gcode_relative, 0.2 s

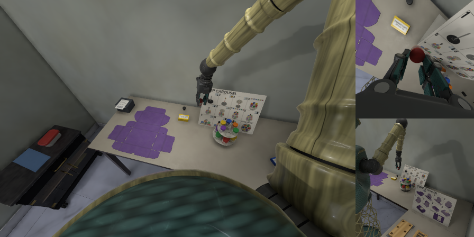R 686 -285 259, 0 1 -100, -10 -99 0, 33. Base. Camera 127 -16 781, 64 -12 -76, -19 -98 0

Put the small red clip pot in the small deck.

G91 G1 X-0.3 Y-0.5 Z0.2 A0.0 B0.0 C0.0 S29.0
M100 (base) 0.0 0.0 -6.8
